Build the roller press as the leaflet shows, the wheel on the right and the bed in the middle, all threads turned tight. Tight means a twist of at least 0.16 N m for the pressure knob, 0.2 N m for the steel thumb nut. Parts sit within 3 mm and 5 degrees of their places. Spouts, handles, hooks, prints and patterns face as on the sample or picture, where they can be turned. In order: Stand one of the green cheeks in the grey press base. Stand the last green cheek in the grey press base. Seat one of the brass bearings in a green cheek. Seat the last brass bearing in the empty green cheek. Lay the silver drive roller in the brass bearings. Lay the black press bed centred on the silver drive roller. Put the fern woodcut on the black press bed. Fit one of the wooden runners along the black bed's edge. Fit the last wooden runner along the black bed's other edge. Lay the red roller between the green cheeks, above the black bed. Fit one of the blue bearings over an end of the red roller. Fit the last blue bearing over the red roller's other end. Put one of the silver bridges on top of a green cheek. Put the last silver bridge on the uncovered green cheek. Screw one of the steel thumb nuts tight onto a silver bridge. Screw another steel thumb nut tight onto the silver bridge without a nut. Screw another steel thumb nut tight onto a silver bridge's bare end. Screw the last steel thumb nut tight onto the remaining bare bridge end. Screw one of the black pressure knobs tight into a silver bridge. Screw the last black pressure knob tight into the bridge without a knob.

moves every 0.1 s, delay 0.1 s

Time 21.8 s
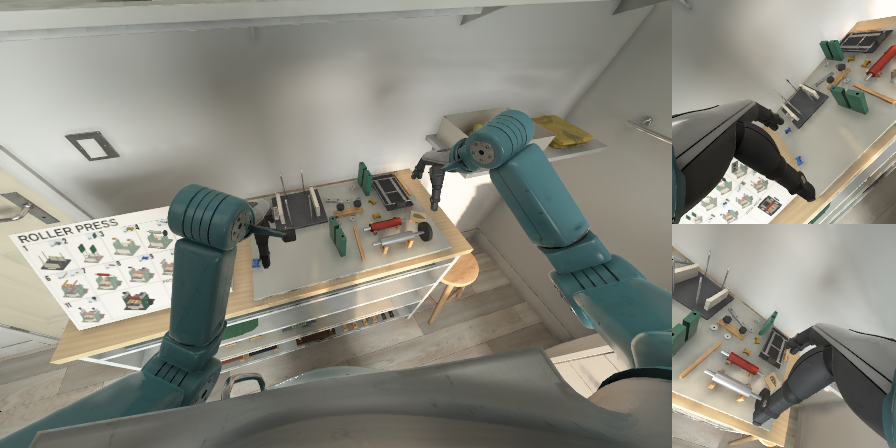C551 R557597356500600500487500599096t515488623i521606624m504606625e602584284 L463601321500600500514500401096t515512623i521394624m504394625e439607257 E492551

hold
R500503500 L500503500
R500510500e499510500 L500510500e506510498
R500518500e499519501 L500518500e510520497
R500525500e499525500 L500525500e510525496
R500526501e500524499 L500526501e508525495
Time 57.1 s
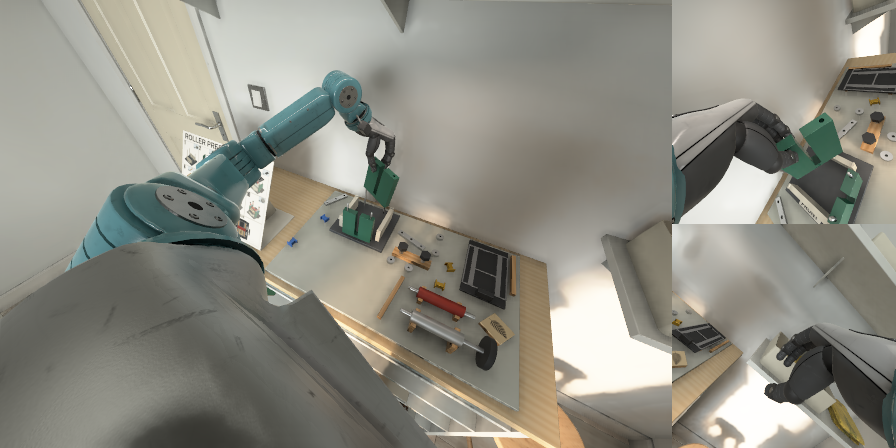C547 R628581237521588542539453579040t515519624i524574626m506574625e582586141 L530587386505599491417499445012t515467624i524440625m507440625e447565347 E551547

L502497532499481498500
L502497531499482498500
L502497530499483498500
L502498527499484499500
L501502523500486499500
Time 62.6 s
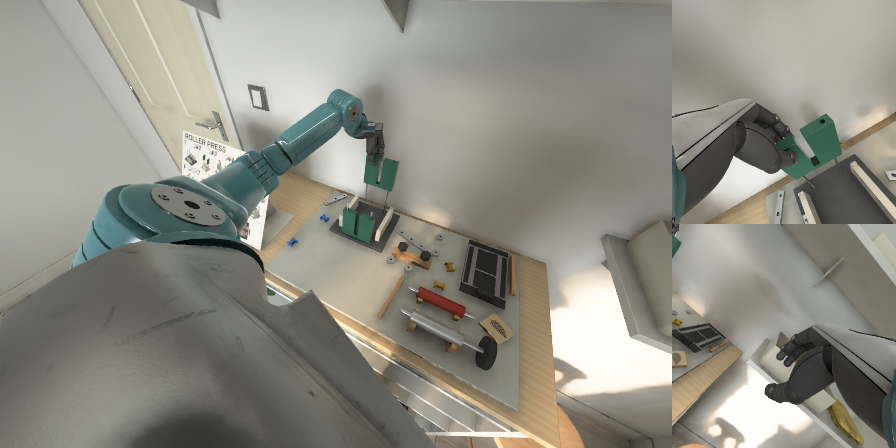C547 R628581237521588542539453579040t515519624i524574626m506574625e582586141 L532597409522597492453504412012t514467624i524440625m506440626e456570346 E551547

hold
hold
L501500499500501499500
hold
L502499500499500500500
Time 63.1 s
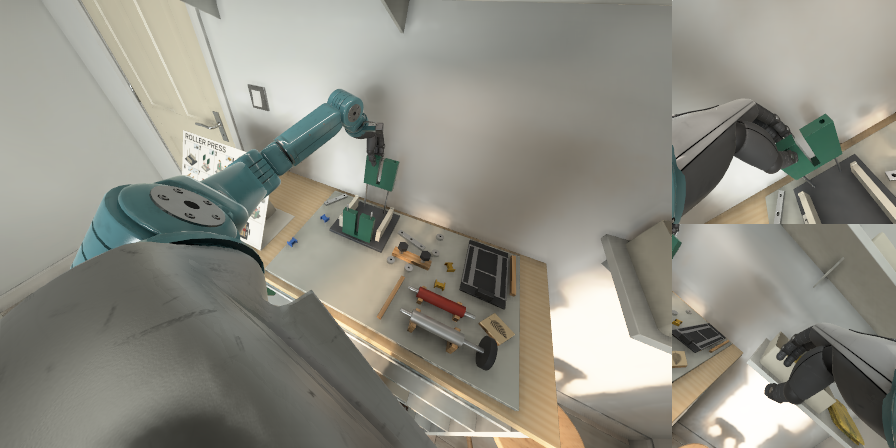C547 R628581237521588542539453579040t515519624i524574626m506574625e582586141 L533597409522597492452504413012t514467624i524440625m506440626e456570346 E551547

L502500501499498500500
L501500502500499500500
L499500501500501500500
L498500500500502500500
L497500499500502499500
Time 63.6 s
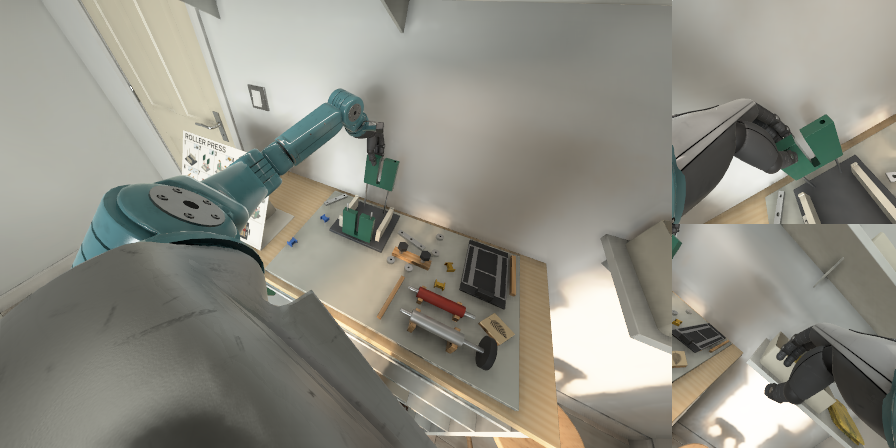C547 R628581238521588542539453579040t515519624i524574626m506574625e582586142 L533597410522597492452503412012t514467624i524440625m506440626e457570347 E551547

L498500498500499500500
L500500498500497500500
hold
L502499500500501500500t505475490i498512496m499512495
hold
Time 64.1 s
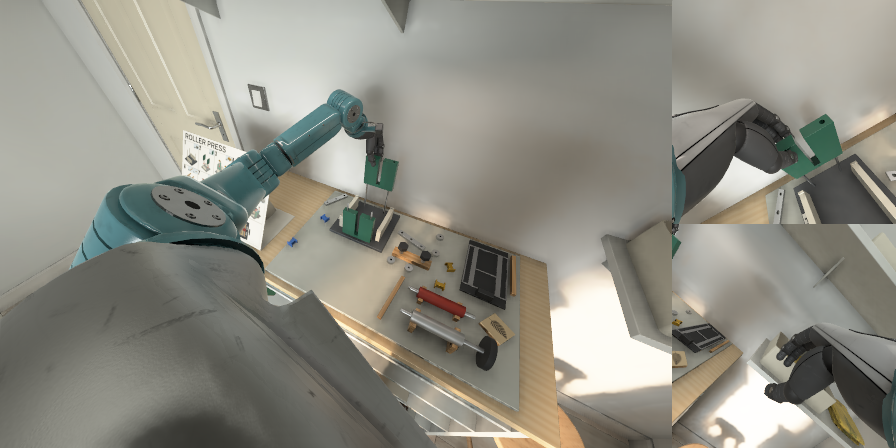C547 R628581237521588542539453579040t515519624i524574626m506574625e582586141 L532598409522597492453504412012t514467624i524440625m506440626e456570346 E551547

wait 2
L501500499
L501502499
L501504499
hold
L501498500
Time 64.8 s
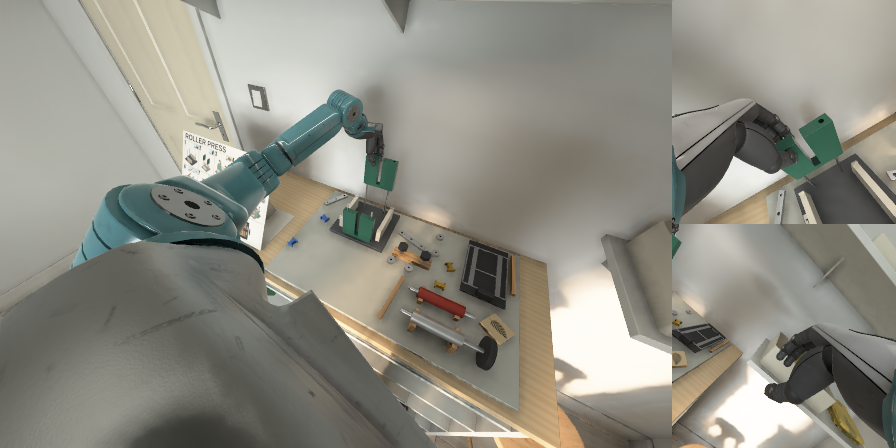C547 R628581237521588542539453579040t515519624i524574626m506574625e582586141 L532598410522597492452504412012t514467624i523440625m505440626e457570346 E551547

L502498499
hold
hold
hold
hold
L503499499500501499500
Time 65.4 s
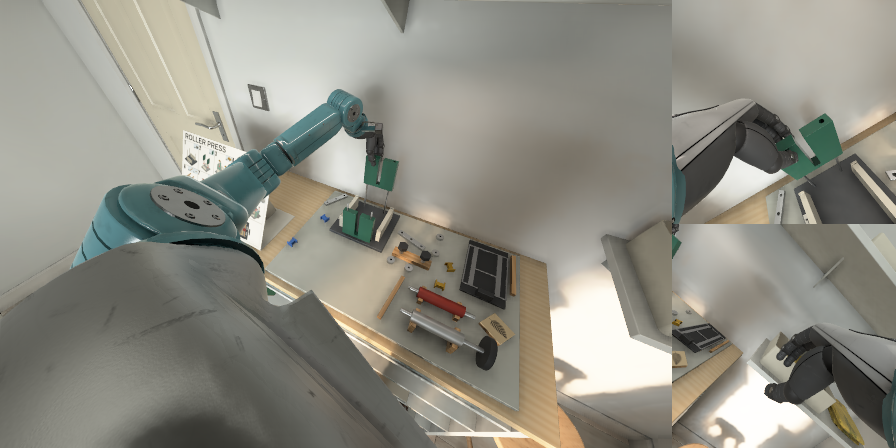C547 R628581237521588542539453579040t515519624i524574626m506574625e582586141 L532598410522597492452504413012t514467624i523440625m505440626e457570346 E551547

L503499498
L503500499499500500500
L502501501499498501500
L501501502500499500500
L499501501500501499500
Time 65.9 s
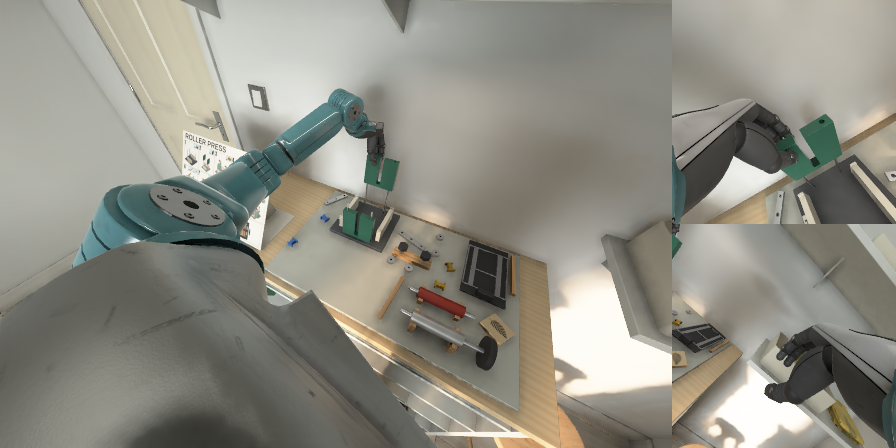C547 R628581237521588542539453579040t515519624i524574626m506574625e582586141 L533597410522597492452503412012t514467624i523440625m505440626e457570347 E551547

L498501500500502500500
L497501498500502500500
L498501497500499500500
L500501497499496500500
L501501500499498500500
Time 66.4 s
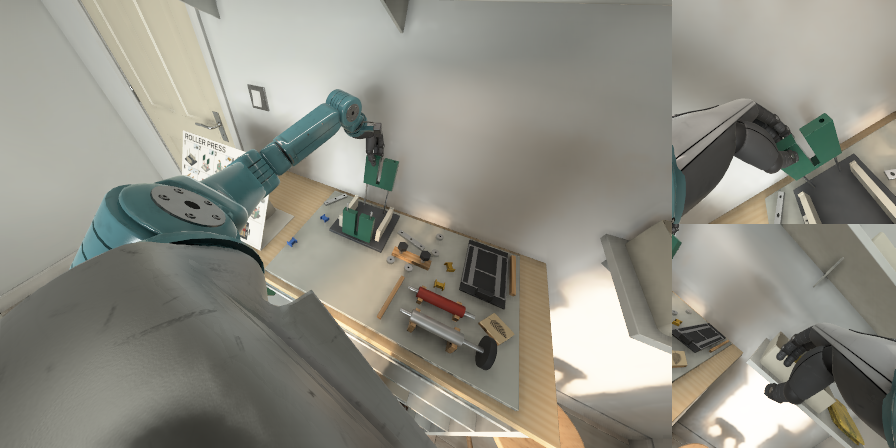C547 R627581238521588542539453579040t515519624i524574626m506574625e582586142 L532597409523597492451504413012t515467624i523440625m506440626e456570346 E551547

L502501501500501500500
hold
L501501500
hold
hold
L501497500
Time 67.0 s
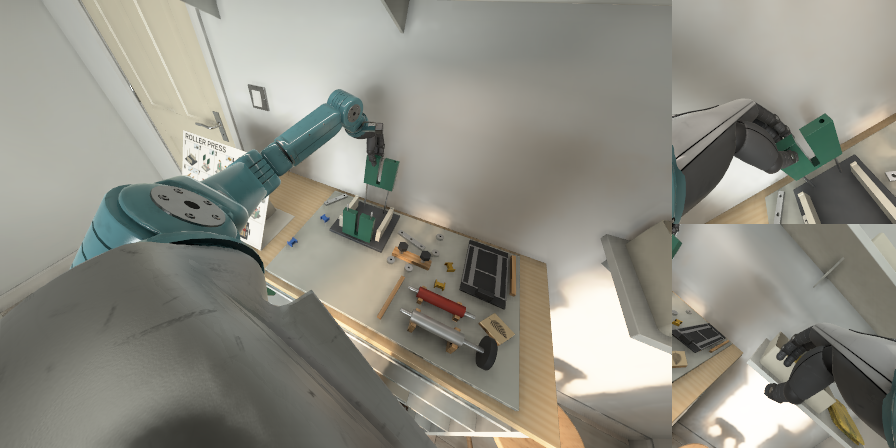C547 R628581238521588542539453579040t515519624i524574626m506574625e582586142 L533597410522597492452504413012t515467624i523440625m506440626e457570346 E551547

L501493500
hold
Lt503475490i498513495
L499496500
hold
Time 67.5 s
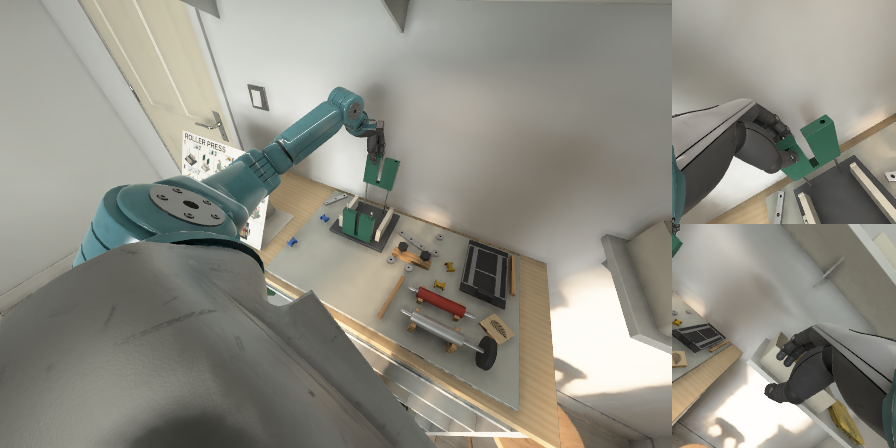C547 R627581237521588542539453579040t515519624i524574626m506574625e582586141 L533596409522597492452504413012t515467624i523440625m506440626e457570347 E551547

hold
hold
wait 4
L498498500500501499500
L498498500500501497500
L498498500
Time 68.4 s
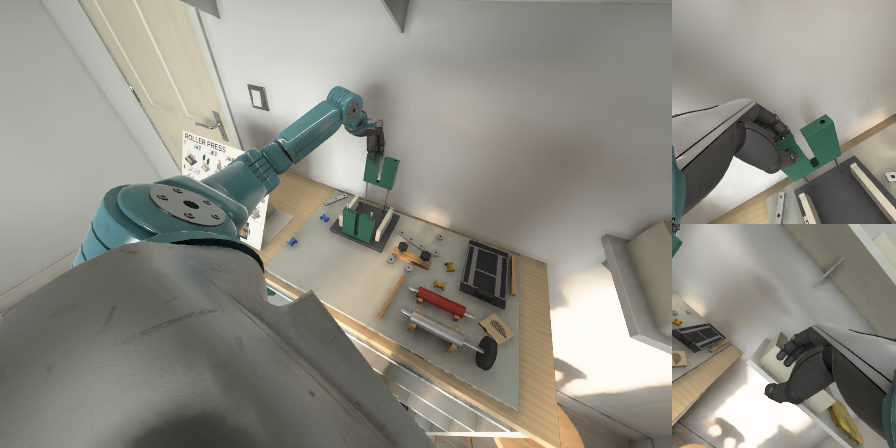C547 R627581237521588542539453579040t515519624i524574626m506574625e582586141 L532596410523597492451504413012t515467624i523440625m506440626e456570347 E551547

L498498499499500498500
hold
L499499500500500499500
hold
hold
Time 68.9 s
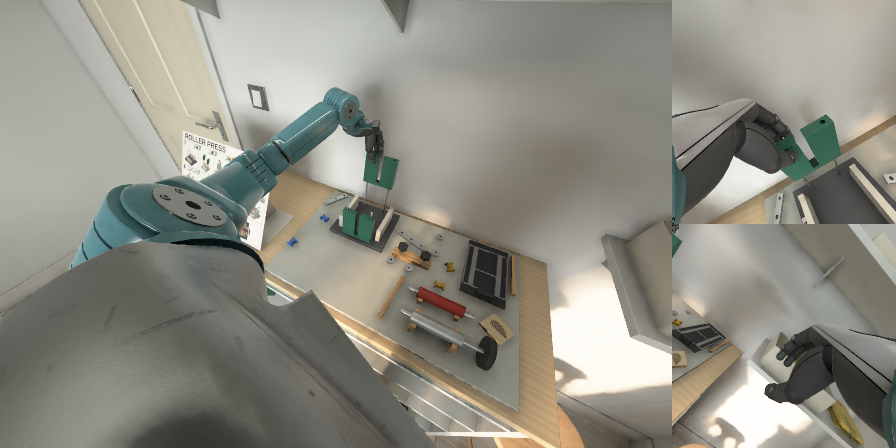C547 R627581237521588542539453579040t515519624i524574626m506574625e582586141 L532596410526596491451505413012t515467624i523440625m506440626e455570346 E551547

hold
L500499500
L501501500
L501503500
L500504499
L499504499t502476490
L499503500
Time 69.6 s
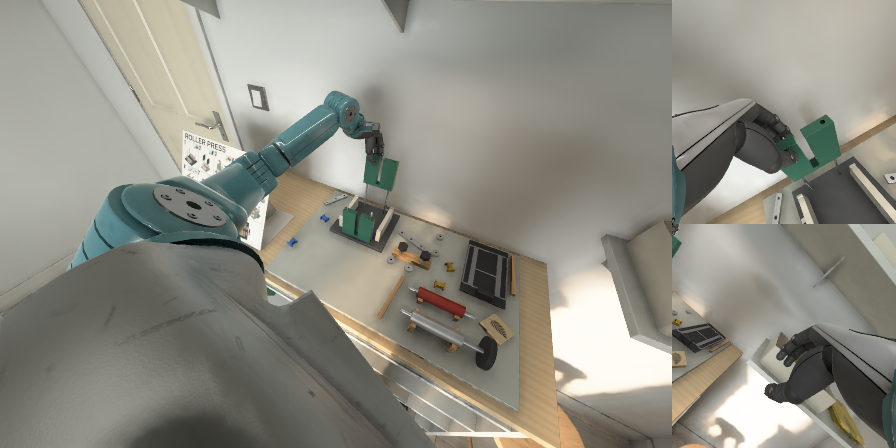C547 R627581237521588542539453579040t515519624i524574626m506574625e582586141 L532598409526596491451505413012t515467624i523440625m506440626e455571346 E551547

L500502500
hold
hold
hold
L500505500
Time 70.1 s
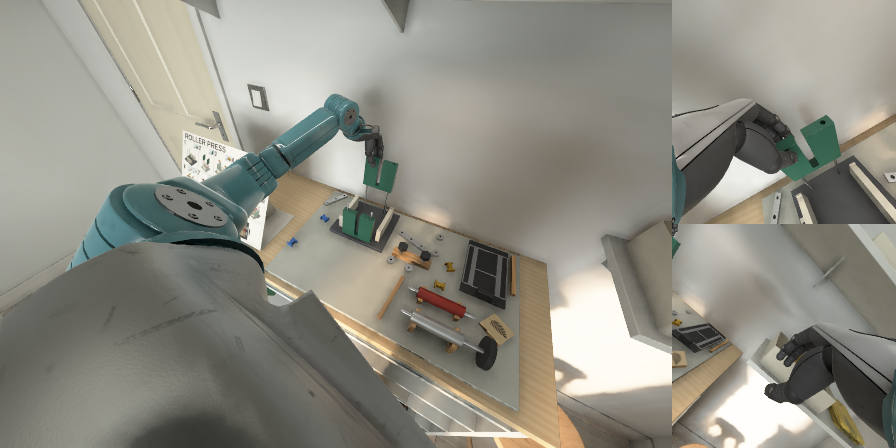C547 R627581237521588542539453579040t515519624i524574626m506574625e582586141 L532599410526596491451505413012t514467624i523440625m505440626e455571346 E551547

L500512500
L499519499
L499523499
L500526500
L500527500
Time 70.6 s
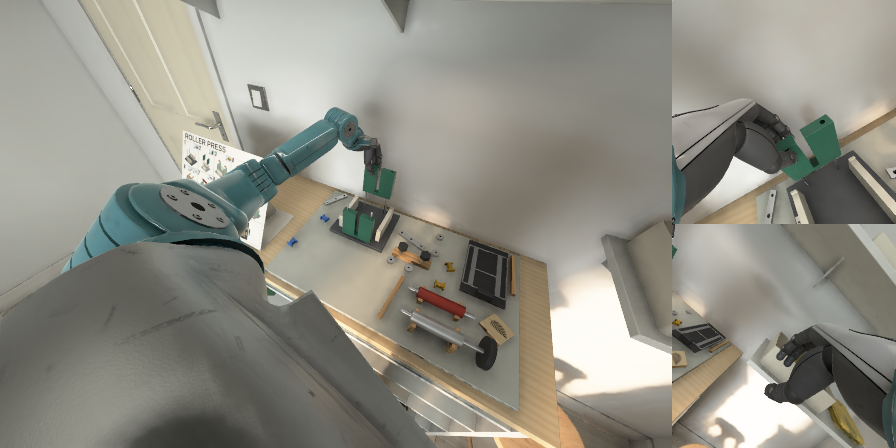C547 R627581237521588542539453579040t515519624i524574626m506574625e582586141 L532608410526596491451505413012t514467624i523440625m505440626e455574344 E551547

L500527500
L500527499
L500523499
L499519500
L500514500
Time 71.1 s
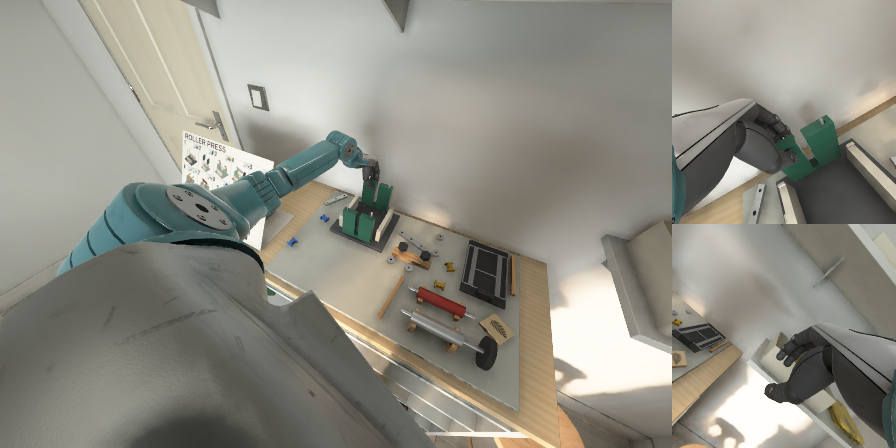C547 R627581237521588542539453579040t515519624i524574626m506574625e582586141 L532622409526596491451505413012t514467624i523440625m505440626e456579342 E551547

L500510499
hold
L500500500
L500499500
hold
hold
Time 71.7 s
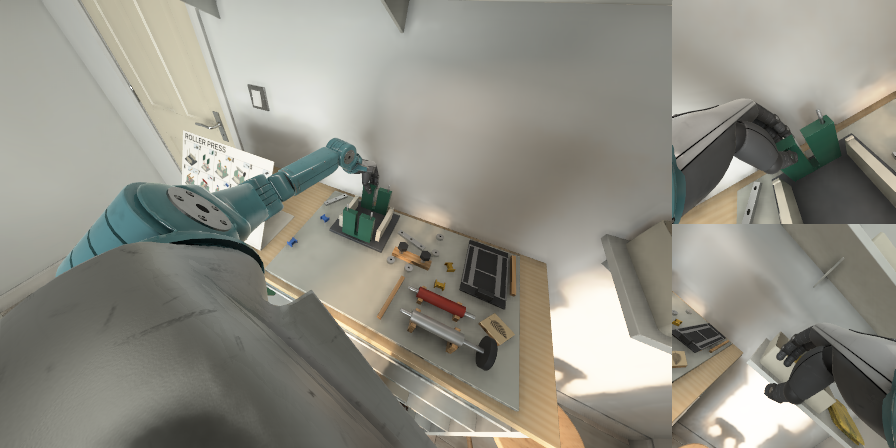C547 R627581237521588542539453579040t515519624i524574626m506574625e582586141 L532626410526596492451505413012t514467624i523440625m505440626e457581341 E551547

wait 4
L500501499500499500500t501488497i499507498m500506498
Lt499500500i500501500m500501500
Lt500501500i500499500m500499500
L500501500500501500500t500501500i500498500m500498500
Lt500501500i500498500m500498500
L500500500t500502500i500497500m500497500
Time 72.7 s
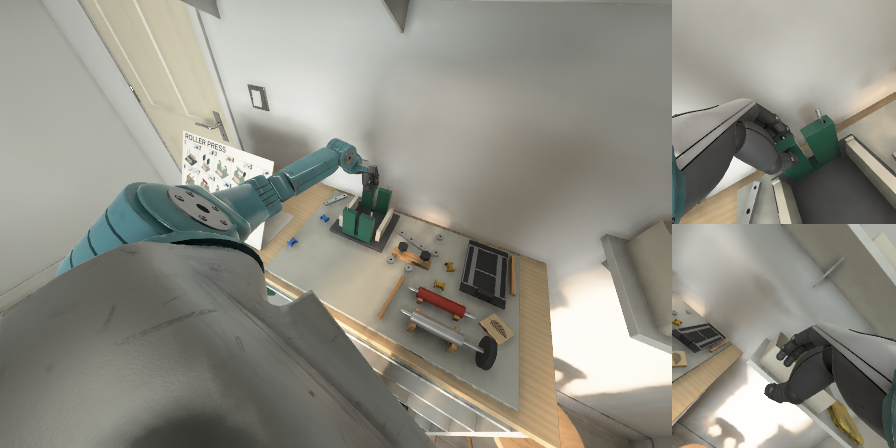C547 R628581238521588542539453579040t515519624i524574626m506574625e582586141 L532626410526596492451506413016t514469624i524438626m506438626e457581341 E551547

L500498500t501507500i500494500m500493500
L500496500t501505500
L500493500m501496499
L500492500
L500489500
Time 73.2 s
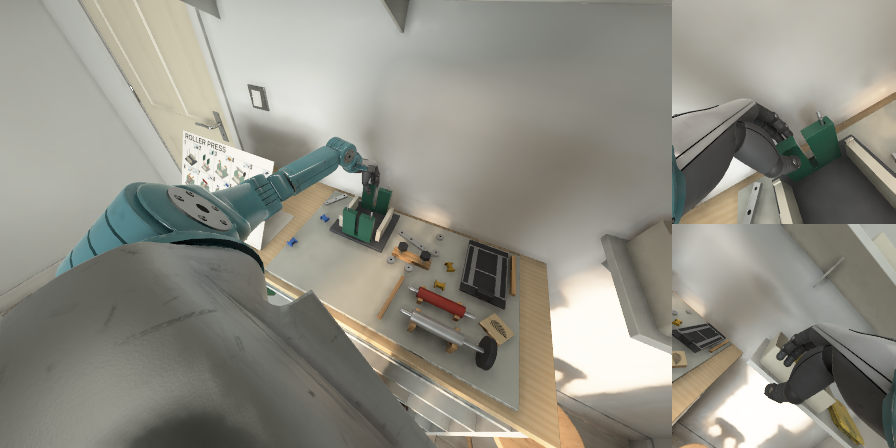C547 R627581237521588542539453579040t515519624i524574626m506574625e582586141 L533625409526596492451506413028t515475624i524432626m506431626e457581341 E551547

L499487500
L500488500
L500491500
hold
hold
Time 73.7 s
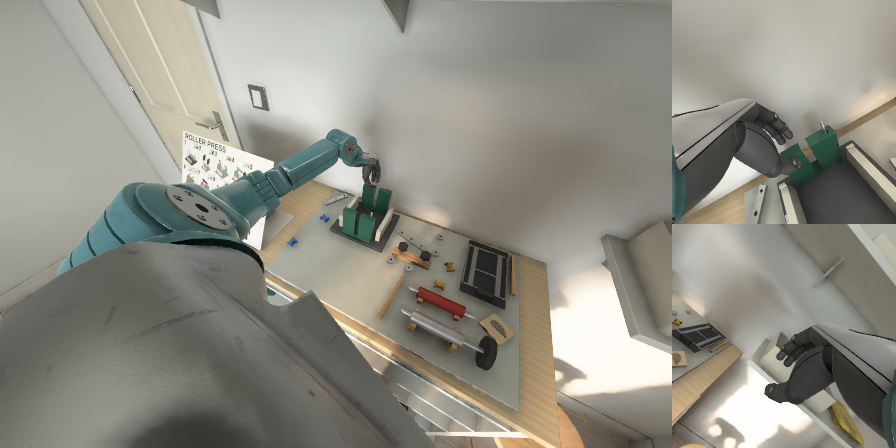C547 R628581238521588542539453579040t515519624i524574626m506574625e582586141 L532619409526596492451506413029t515475624i524432626m507431625e456579342 E551547

hold
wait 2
L500489500t501505500i500495500m500495500
L500477500t501506500i500494500
L500464500
L502460496500502500500
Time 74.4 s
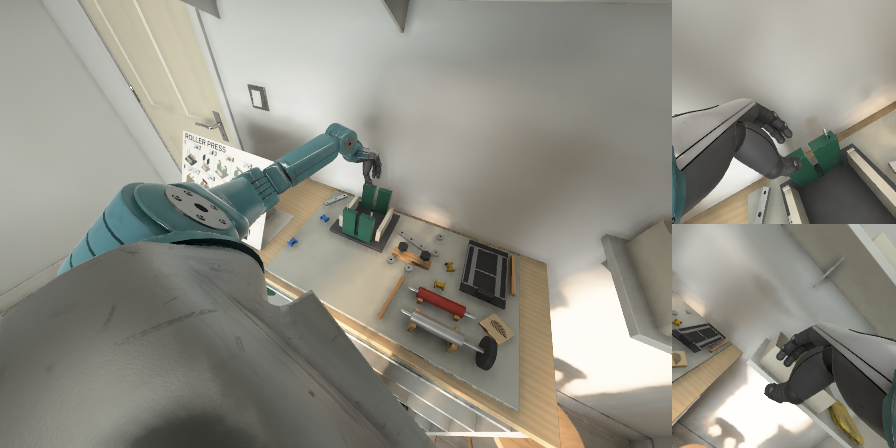C547 R627581237521588542539453579040t515519624i524574626m506574625e582586141 L532614410526596492451506413036t515478624i524428626m507427625e455577343 E551547

L511469481501510501500t500501500
L520486465501519503500
L526506454502525504500
L529521450502527504500
L529528449503527504500
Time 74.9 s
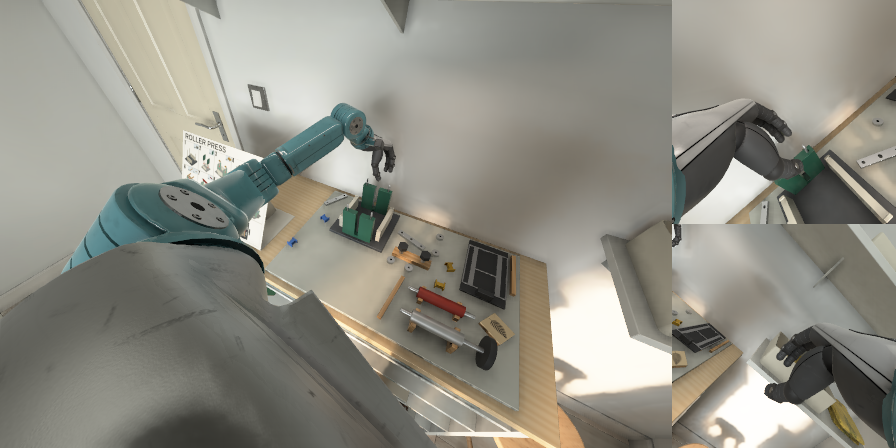C547 R628581238521588542539453579040t515519624i524574626m506574625e582586142 L539604397520597489432506427040t515481624i524426626m507426625e455575344 E551547

L529528449503528504500
L528528449503528503500
L529528449503527503500
L529528449504527502500
L528527449505527502500
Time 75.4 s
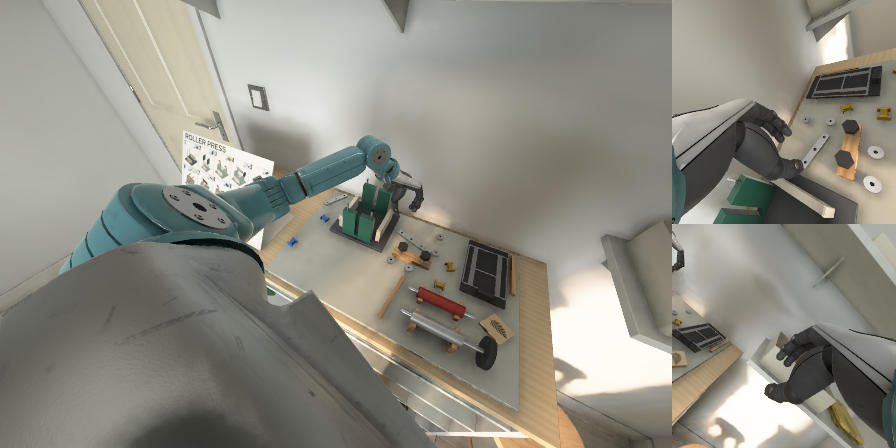C547 R628581238521588542539453579040t515519624i524574626m506574625e582586141 L554618370507599488405503469040t515481624i524426626m507426625e463582340 E551547

L528528448505527501500
L528527449504527501500
L527526451504526500500
L524524455504524500500
L520520462504520500500
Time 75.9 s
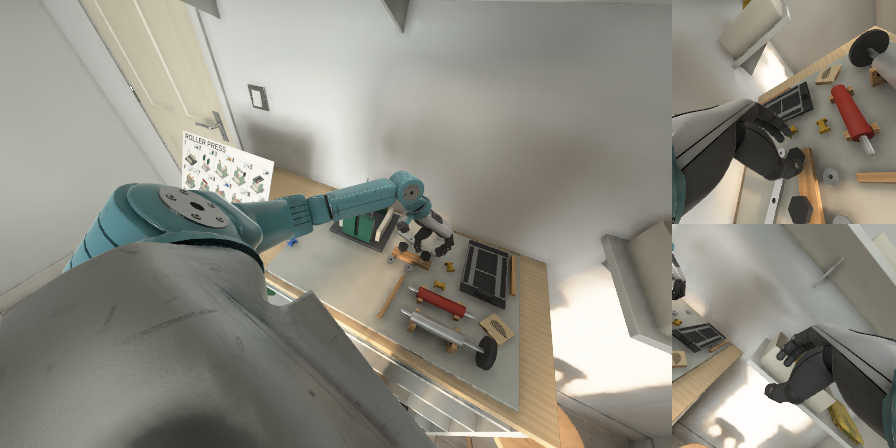C547 R627581237521588542539453579040t515519624i524574626m506574625e582586141 L568633343500600495402501519040t515481624i524426626m507426625e476588334 E551547

L516516470503516500500
L511512478502511499500
L508508485501507499500
L504504493500504500500
hold
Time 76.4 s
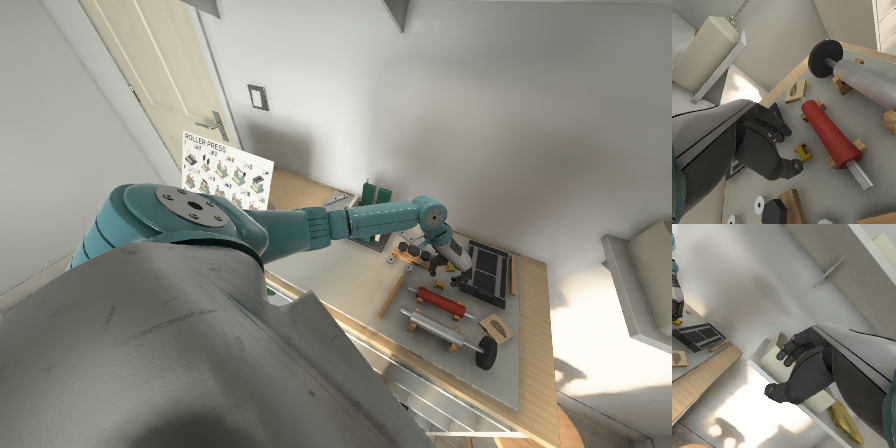C547 R628581238521588542539453579040t515519624i524574626m506574625e582586141 L576641328500600500410500544040t515481624i524426626m507426625e486591329 E551547

L500500501500500500500
hold
hold
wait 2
L499509501
L498517502
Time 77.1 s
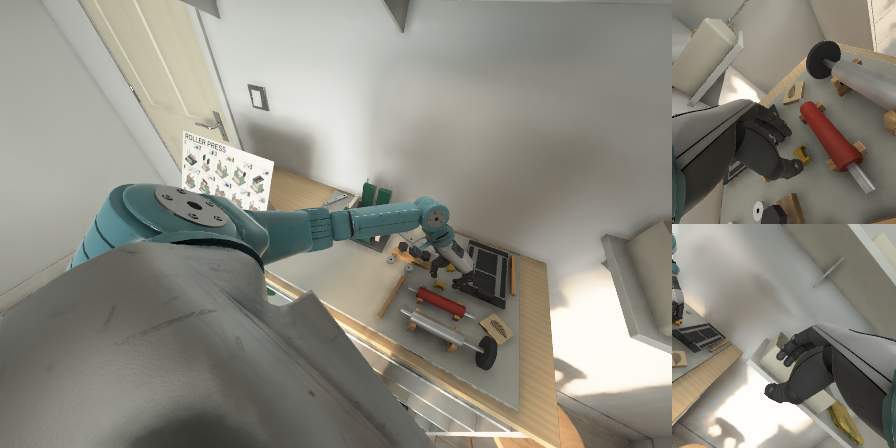C547 R628581237521588542539453579040t515519624i524574626m506574625e582586141 L577641328500600500411500545040t515481624i524426626m507426625e486591329 E551547

L499520501
L500516500
L500510500501500500500
hold
hold
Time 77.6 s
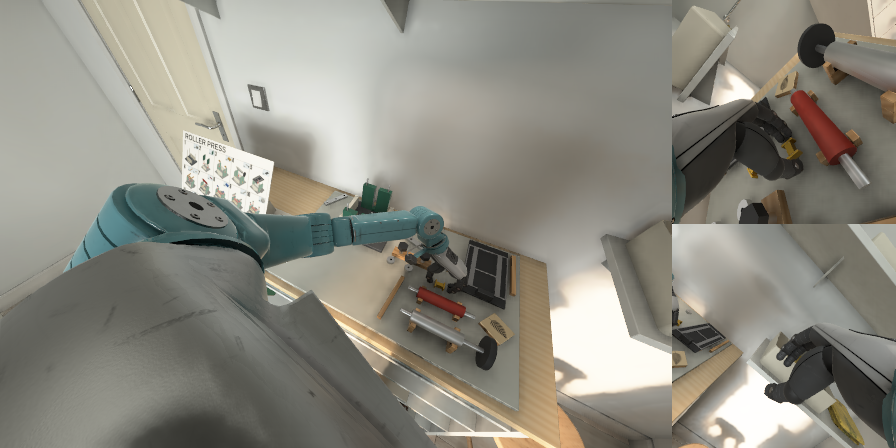C547 R627581238521588542539453579040t515519624i524574626m506574625e582586142 L576649328500600500411500545040t515481624i524426626m507426625e487593327 E551547

hold
Lt500495500i500506500m500505500
hold
Lt500495500i500506500m500505500
Lt500496500i500506499m500505500
Lt500496500i500506499m500505500
Lt500496500i500506500m500505500
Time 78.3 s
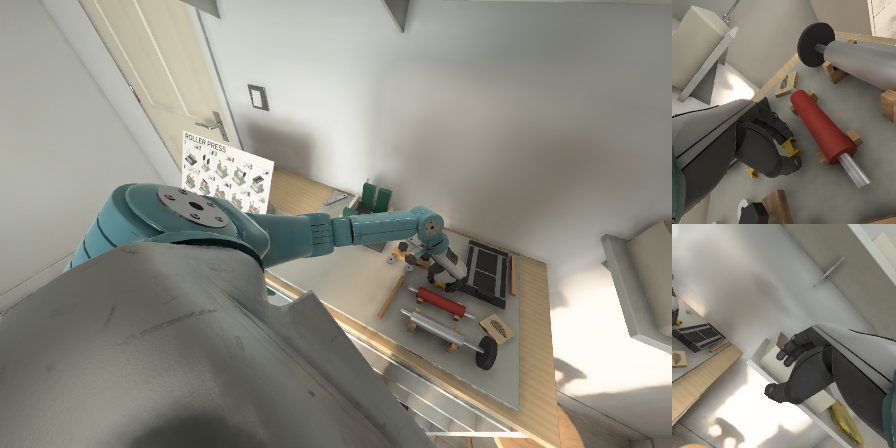C547 R628581237521588542539453579040t515519624i524574626m506574625e582586141 L576649328500600500411500545027t516475624i524433626m507432625e487593327 E551547

Lt499500500i500499500m499500500
Lt500493498i499502499m500502499
Lt501486496i499505498m500505498
Lt502481495i499509498m500508497
Lt502483495i499509497
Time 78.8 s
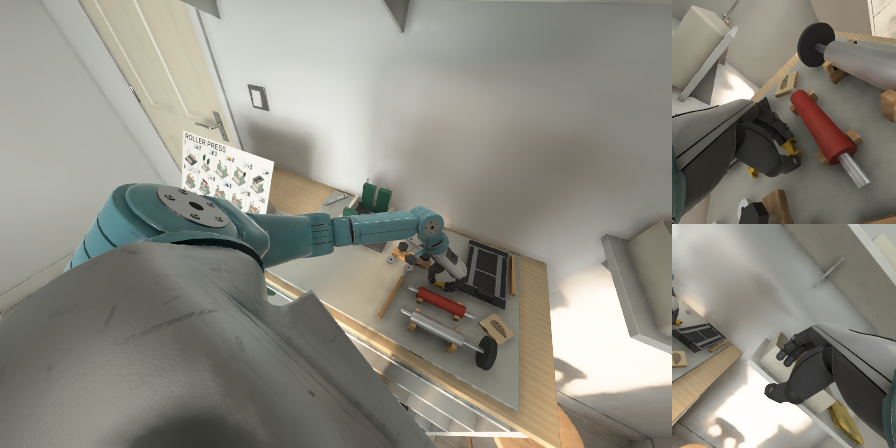C547 R628581237521588542539453579040t515519624i524574626m506574625e582586141 L576649328500600500411500545023t515473624i524435625m507434625e487593327 E551547

Li499510497m499509496
hold
hold
L500488499
L500475500e495492510
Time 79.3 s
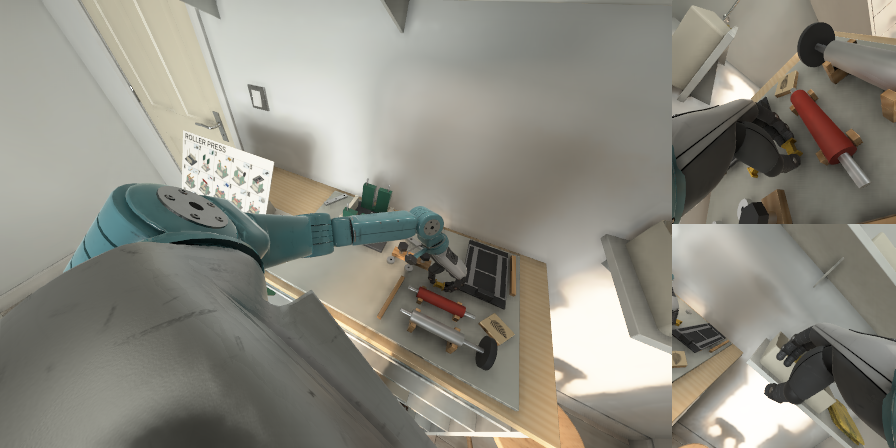C547 R628581237521588542539453579040t515519624i524574626m506574625e582586141 L576649328500600500411500545022t516472624i524436625m506435625e487593327 E551547

L498463506500497500500
L493457513499493500500
L485460529499484500500
L477468545500475500500
L473475555500470500500
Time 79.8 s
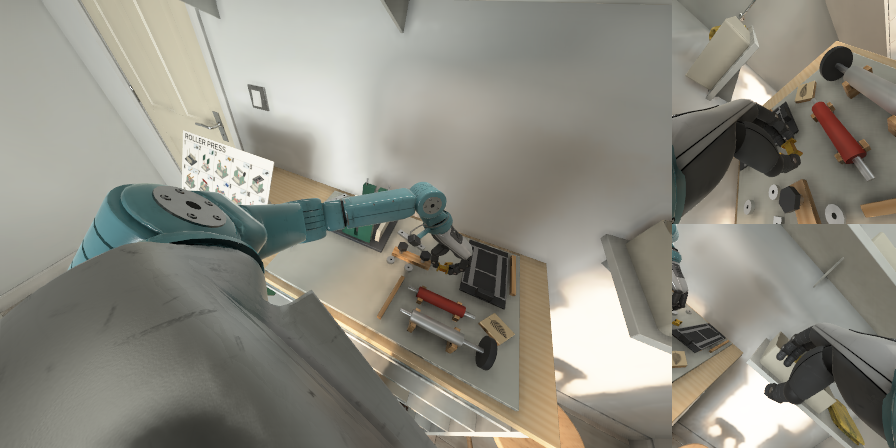C547 R627581238521588542539453579040t515519624i524574626m506574625e582586142 L573631334500600500406500534022t516472624i524436625m506435625e481587334 E551547

L472478558500468500500
L471480558500467500500
L471481558500467500500
L471480558500468500500
L471480558500468501500
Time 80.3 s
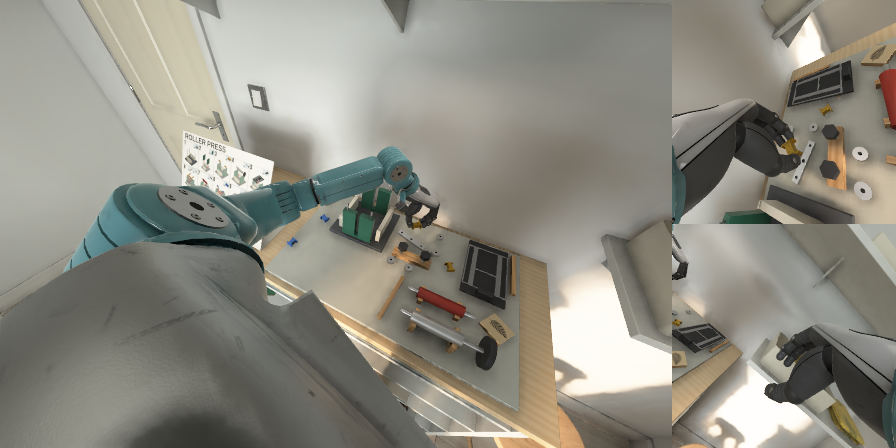C547 R627581237521588542539453579040t515519624i524574626m506574625e582586142 L558619365500600500403501477022t516472624i524436625m506435625e466582340 E551547

L472480558500467500500
L472481558500468500500
L472484556500469500500
L474489552500471501500
L481506538500478501500
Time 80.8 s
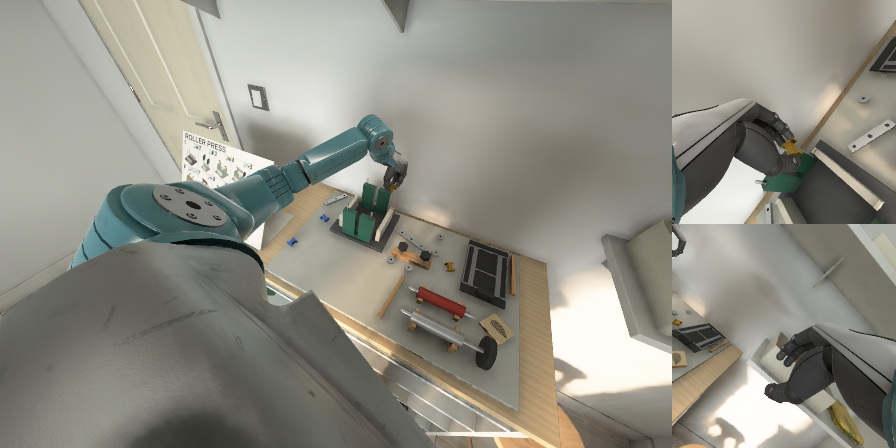C547 R627581237521588542539453579040t515519624i524574626m506574625e582586141 L543609395501600500432500427022t516472624i524436625m506435625e464576344 E551547

L489520523501487500500
L496524510501494500500
L499519502
L500511499
hold
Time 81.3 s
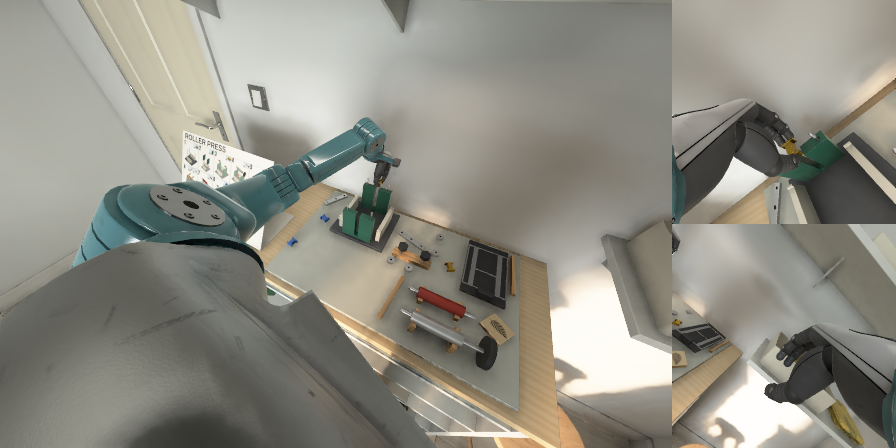C547 R627581237521588542539453579040t515519624i524574626m506574625e582586141 L537616407500600500451500413022t516472624i524436625m506435625e467577343 E551547

Lt500483495m500508497
hold
hold
L500501500
L500503501500499500500
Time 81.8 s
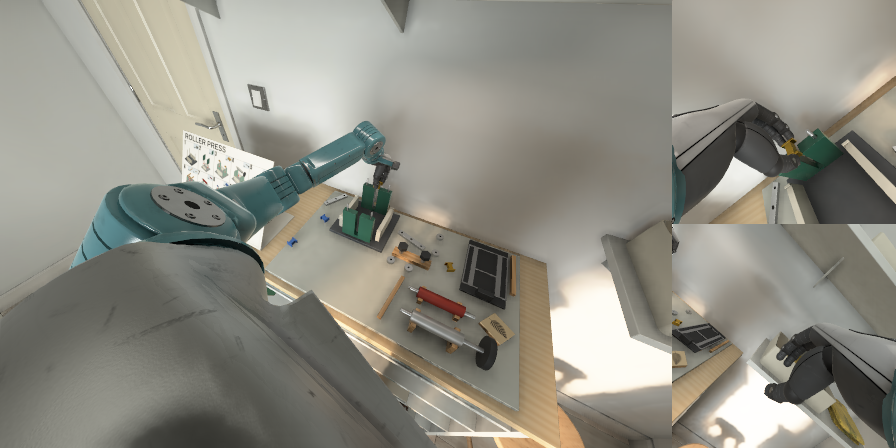C547 R627581237521588542539453579040t515519624i524574626m506574625e582586141 L537617407500600500450500413022t515472624i524436625m506435625e466577343 E551547

L500504501499499499500
L501504500
L500504500
L500504500
L500504500
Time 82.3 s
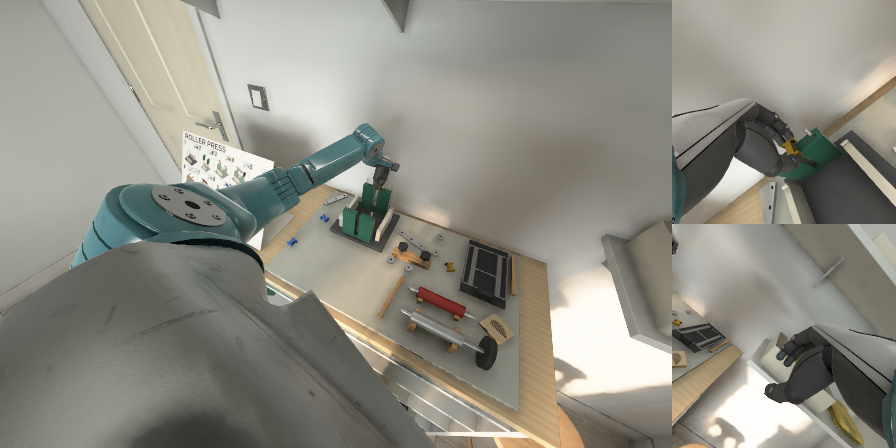C547 R627581237521588542539453579040t515519624i524574626m506574625e582586141 L537619407501600499451500413022t515472624i524436625m506435625e467578343 E551547

L500504500
L500504500t502483495
hold
hold
hold
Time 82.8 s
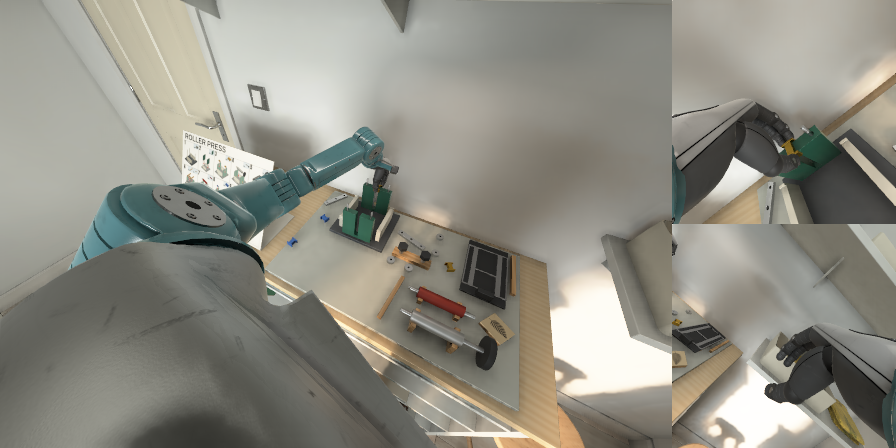C547 R627581237521588542539453579040t515519624i524574626m506574625e582586141 L537621407501600499451500413022t515472624i524436625m506435625e467579342 E551547

L500508500
L500517500
L500525500
L500528500
L501528499
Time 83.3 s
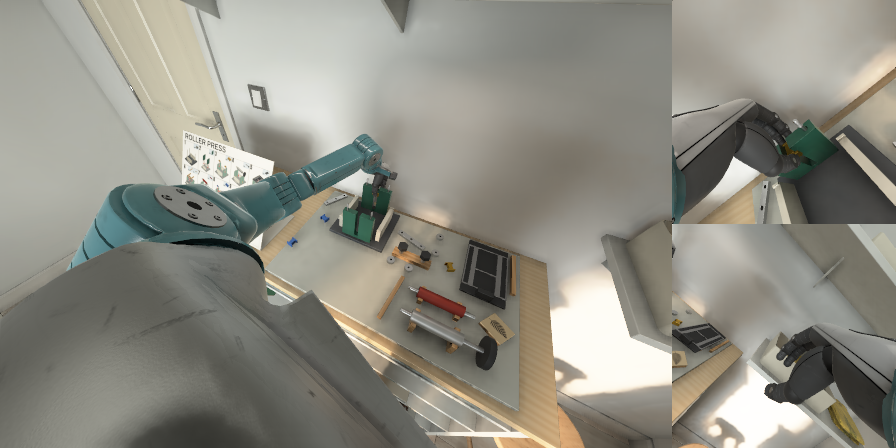C547 R627581237521588542539453579040t515519624i524574626m506574625e582586141 L537627407501600499451500413022t515472624i524436625m506435625e468580341 E551547

L500525499
L500520499
L500515500
L500508500
hold
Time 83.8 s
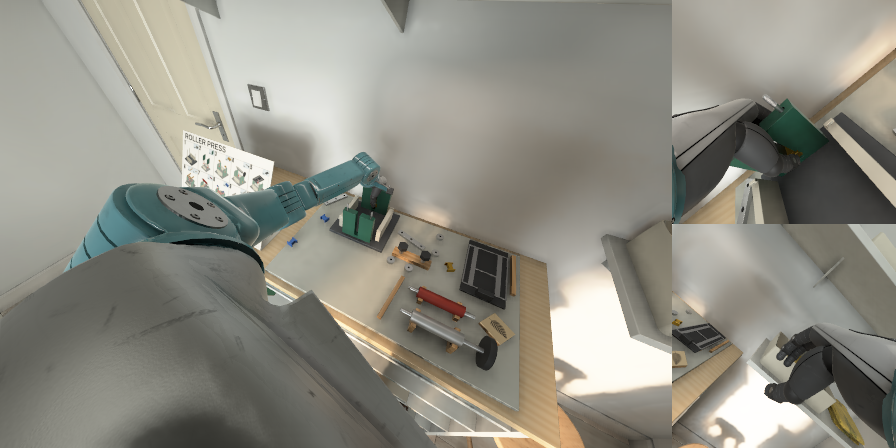C547 R627581237521588542539453579040t515519624i524574626m506574625e582586141 L537639407501600499451500413022t515472624i524436625m506435625e470584339 E551547

hold
L500500500500499500500t502487497i499508498m500506498
Lt501496499i499503499m500502499
Lt500501500i500499500m500499500
L501499500
